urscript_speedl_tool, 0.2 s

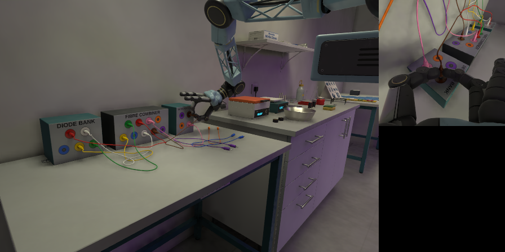R 24 223 1170, -80 56 -23, -45 -80 -40, 4, tips 0 -16 159, 30 120 161, 0 11 161, -30 121 160. Camera 330, 0 24 97, 100 -2 0

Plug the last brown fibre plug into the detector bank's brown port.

speedl(in_tool([-0.013, 0.000, 0.006, 0.00, 0.00, 0.00]), a=5)
rq_move(255)
set_thumb([0.000, 0.000, 0.000])
set_index([0.000, -0.018, 0.010])
set_middle([0.000, 0.000, 0.000])
set_ring([0.000, -0.023, 0.016])
